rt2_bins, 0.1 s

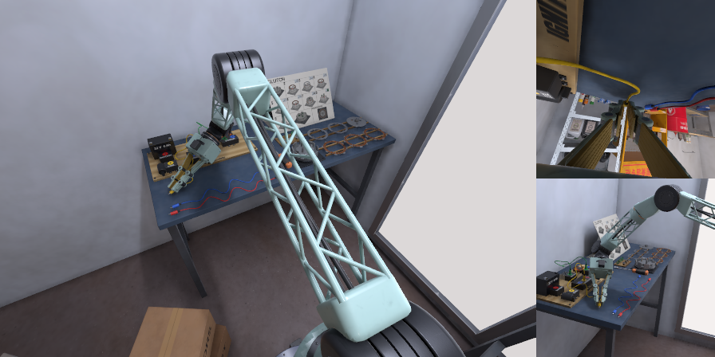R 870 201 36, -38 80 -46, -90 -43 -2, 11. Base. Camera 55 172 744, 65 -33 -68, -45 -89 0

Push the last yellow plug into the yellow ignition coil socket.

0 129 127 136 123 118 134 255 128 128 128
